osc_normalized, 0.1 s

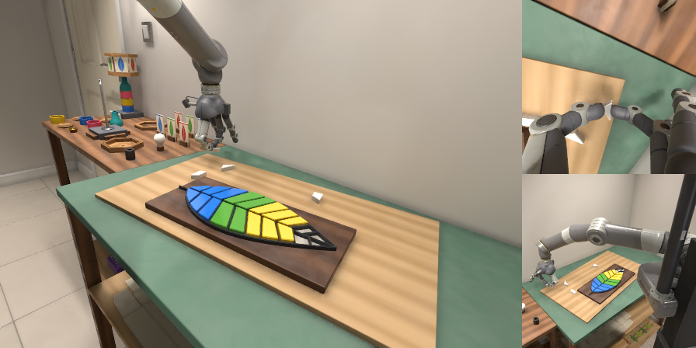R 491 608 50, 3 3 -100, 64 77 4, 8, tips 0 -19 159, 30 109 169, 0 12 160, -30 109 169. Base. Camera 356 -275 339, 31 87 -39, 95 -31 6

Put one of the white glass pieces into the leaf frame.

[0.010, -0.051, 0.053, 0.000, 0.000, 0.000, 1.00, 0.000, 0.004, -0.006, 0.000, -0.015, 0.010, 0.000, 0.000, 0.000, 0.000, -0.015, 0.010, 0.000, 0.000, 0.000]
